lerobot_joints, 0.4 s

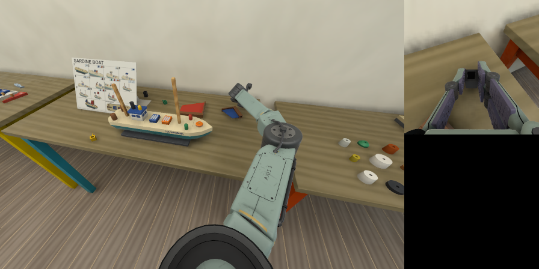R joints 29 92 -98 55 -131 57 68, 1070 -100 841, 71 -34 -62, -43 -90 0, 21. Torso joints 599. Base. Head 12 44. Camera 236 17 1333, 70 15 -70, 21 -98 0
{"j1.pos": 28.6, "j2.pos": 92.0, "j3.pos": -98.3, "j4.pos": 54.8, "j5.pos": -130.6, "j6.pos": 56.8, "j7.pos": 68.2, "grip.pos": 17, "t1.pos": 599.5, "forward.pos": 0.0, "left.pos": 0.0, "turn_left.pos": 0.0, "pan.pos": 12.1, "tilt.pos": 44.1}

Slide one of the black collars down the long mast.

{"j1.pos": 28.7, "j2.pos": 92.9, "j3.pos": -97.7, "j4.pos": 55.1, "j5.pos": -129.9, "j6.pos": 57.6, "j7.pos": 67.4, "grip.pos": 0, "t1.pos": 599.6, "forward.pos": 0.2, "left.pos": 0.2, "turn_left.pos": 0.0, "pan.pos": 12.1, "tilt.pos": 44.1}
